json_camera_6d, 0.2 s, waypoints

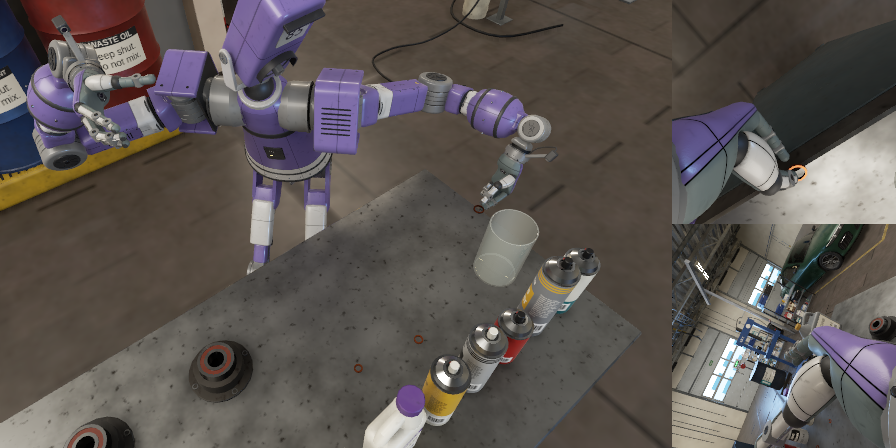R -333 -196 744, 96 15 -24, -25 84 -48, 96, tips 15 -12 123, 21 106 124, 4 106 125, -13 107 122. L 392 -53 1204, -74 66 -11, -27 -44 -86, 6, tips 15 -32 124, 15 -62 125, 6 -44 75, -10 -40 66. Camera 1843, 0 -64 -77
{"right": {"position": [-0.333, -0.196, 0.744], "rotation": [-0.130, -0.518, -0.845, -0.250, 0.842, -0.478], "gripper": 0.096, "thumb": [0.015, -0.012, 0.123], "index": [0.021, 0.106, 0.124], "middle": [0.004, 0.106, 0.125], "ring": [-0.013, 0.107, 0.122]}, "left": {"position": [0.392, -0.053, 1.204], "rotation": [0.618, 0.602, -0.506, -0.268, -0.444, -0.855], "gripper": 0.006, "thumb": [0.015, -0.032, 0.124], "index": [0.015, -0.062, 0.125], "middle": [0.006, -0.044, 0.075], "ring": [-0.010, -0.040, 0.066]}}

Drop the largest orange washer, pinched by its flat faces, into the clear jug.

{"right": {"position": [-0.333, -0.195, 0.744], "rotation": [-0.131, -0.518, -0.845, -0.251, 0.842, -0.477], "gripper": 0.096, "thumb": [0.015, -0.012, 0.123], "index": [0.021, 0.106, 0.124], "middle": [0.004, 0.106, 0.125], "ring": [-0.013, 0.107, 0.122]}, "left": {"position": [0.389, -0.049, 1.200], "rotation": [0.618, 0.598, -0.510, -0.276, -0.442, -0.853], "gripper": 0.006, "thumb": [0.015, -0.031, 0.124], "index": [0.016, -0.063, 0.125], "middle": [0.006, -0.044, 0.074], "ring": [-0.010, -0.040, 0.065]}}
